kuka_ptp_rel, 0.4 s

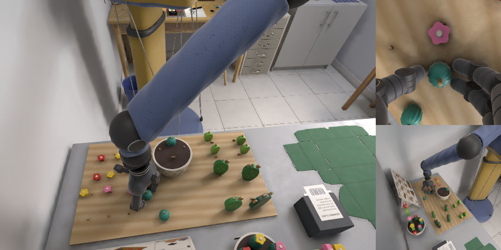R joints 85 42 131 94 52 -7 46, 220 -872 34, 0 0 -100, 4 100 0, 38, tips 0 -31 177, 15 30 178, -15 29 178. Torso joints 894. Base. Camera 411 -1126 740, -15 65 -75, 96 28 4

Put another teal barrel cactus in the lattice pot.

GRIP(21.7)
SET_thumb({thumb_x 0.0, thumb_y 5.9, thumb_z 0.0})
SET_index({index_x 0.0, index_y -6.5, index_z 0.0})
SET_middle({middle_x 0.0, middle_y -5.6, middle_z 0.0})
